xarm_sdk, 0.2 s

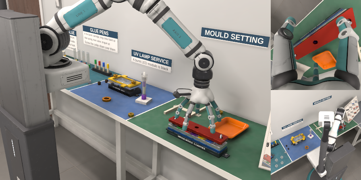R 407 -506 102, 0 -1 -100, 100 0 0, 158, tips 0 -91 146, 86 -28 146, 53 72 147, -53 73 147, -85 -28 147. Base. Camera -470 -1050 633, 64 67 -37, 72 -69 1
arm.set_servo_cartesian([407.2, -506.3, 102.2, 180.0, 0.5, 90.2])
arm.set_gripper_position(850)
arm.move_thumb(0.0, -90.5, 146.2)
arm.move_index(85.5, -27.9, 146.5)
arm.move_middle(52.7, 72.3, 146.9)
arm.move_ring(-52.5, 72.7, 146.6)
arm.move_little(-85.3, -27.8, 146.8)
base.move(0.0, 0.0, 0.0)

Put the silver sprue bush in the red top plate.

arm.set_servo_cartesian([405.9, -492.7, 102.8, 180.0, 0.5, 90.2])
arm.set_gripper_position(810)
arm.move_thumb(0.0, -80.5, 146.2)
arm.move_index(78.5, -25.9, 146.5)
arm.move_middle(48.7, 67.4, 146.9)
arm.move_ring(-48.5, 66.7, 146.6)
arm.move_little(-79.3, -25.8, 146.8)
